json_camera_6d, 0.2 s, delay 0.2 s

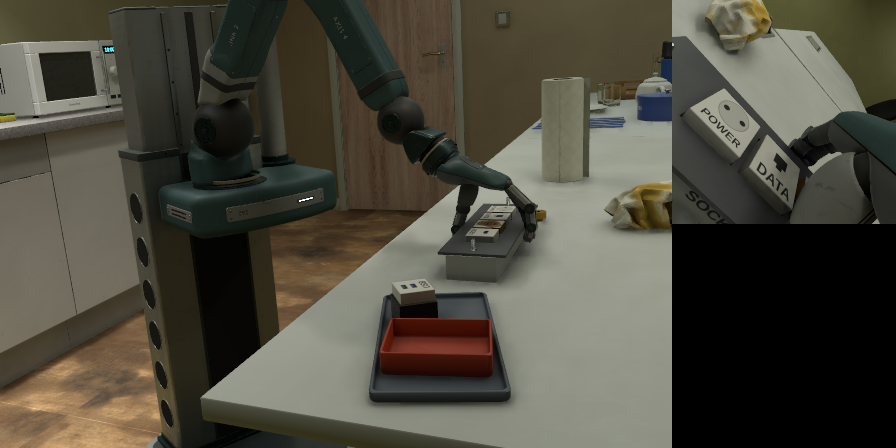R 250 19 1060, 20 98 8, 88 -14 -45, 96, tips 15 -16 121, 21 98 125, 4 97 126. Base. Camera 318, -8 -97 -24
{"arm": {"position": [0.250, 0.019, 1.060], "rotation": [0.426, -0.159, 0.891, 0.883, -0.141, -0.447], "gripper": 0.096, "thumb": [0.015, -0.016, 0.121], "index": [0.021, 0.098, 0.125], "middle": [0.004, 0.097, 0.126]}, "base": [0.000, 0.000, 0.000]}

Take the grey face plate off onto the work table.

{"arm": {"position": [0.251, 0.019, 1.060], "rotation": [0.425, -0.159, 0.891, 0.884, -0.141, -0.447], "gripper": 0.075, "thumb": [0.015, 0.008, 0.126], "index": [0.021, 0.085, 0.127], "middle": [0.004, 0.092, 0.125]}, "base": [0.000, 0.000, 0.000]}
